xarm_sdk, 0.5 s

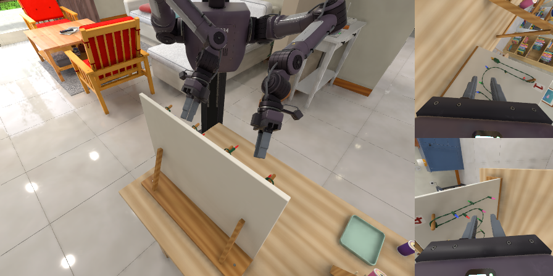R 531 -109 246, 66 -34 -67, -53 43 -74, 30. L 706 115 250, 74 -25 -63, 66 5 75, 30. Base. Camera 1092 -41 702, -71 1 -71, 0 100 1
right.set_servo_cartesian([531.4, -109.4, 245.8, -132.2, 6.0, -122.4])
right.set_gripper_position(230)
left.set_servo_cartesian([706.2, 115.1, 250.2, 130.0, 11.3, 80.9])
left.set_gripper_position(233)
base.move(0.0, 0.0, 0.0)

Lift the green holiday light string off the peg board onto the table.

right.set_servo_cartesian([556.7, -93.2, 228.8, -123.0, 1.2, -110.8])
left.set_servo_cartesian([731.7, 94.1, 226.2, 121.8, 2.5, 61.7])
base.move(0.0, 0.1, 0.0)
